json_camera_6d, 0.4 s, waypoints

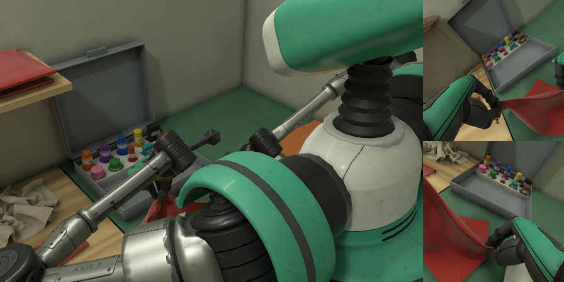R 16 153 1091, -14 92 36, -66 -36 66, 0, tips 16 37 126, 24 51 126, 7 51 127, -10 41 57, -22 42 51. L -117 119 934, 1 79 61, 63 47 -62, 0, tips 15 -39 123, 23 -44 123, 8 -53 124, -10 -43 56, -22 -42 51. Base. Camera 789, 0 -83 -56
{"right": {"position": [0.016, 0.153, 1.091], "rotation": [-0.736, 0.144, -0.661, -0.662, -0.357, 0.659], "gripper": 0.000, "thumb": [0.016, 0.037, 0.126], "index": [0.024, 0.051, 0.126], "middle": [0.007, 0.051, 0.127], "ring": [-0.010, 0.041, 0.057], "little": [-0.022, 0.042, 0.051]}, "left": {"position": [-0.117, 0.119, 0.934], "rotation": [0.773, -0.394, 0.497, 0.635, 0.466, -0.616], "gripper": 0.000, "thumb": [0.015, -0.039, 0.123], "index": [0.023, -0.044, 0.123], "middle": [0.008, -0.053, 0.124], "ring": [-0.010, -0.043, 0.056], "little": [-0.022, -0.042, 0.051]}, "base": [0.000, 0.000, 0.000]}

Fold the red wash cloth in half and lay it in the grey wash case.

{"right": {"position": [0.023, 0.118, 1.084], "rotation": [-0.732, 0.205, -0.650, -0.672, -0.375, 0.638], "gripper": 0.000, "thumb": [0.019, 0.075, 0.107], "index": [0.019, 0.035, 0.118], "middle": [0.003, 0.031, 0.115], "ring": [-0.010, 0.043, 0.056], "little": [-0.021, 0.041, 0.051]}, "left": {"position": [-0.120, 0.116, 0.937], "rotation": [0.773, -0.393, 0.499, 0.635, 0.459, -0.622], "gripper": 0.000, "thumb": [0.019, -0.066, 0.109], "index": [0.018, -0.032, 0.117], "middle": [0.005, -0.038, 0.116], "ring": [-0.011, -0.042, 0.056], "little": [-0.022, -0.042, 0.051]}, "base": [0.000, 0.000, 0.000]}
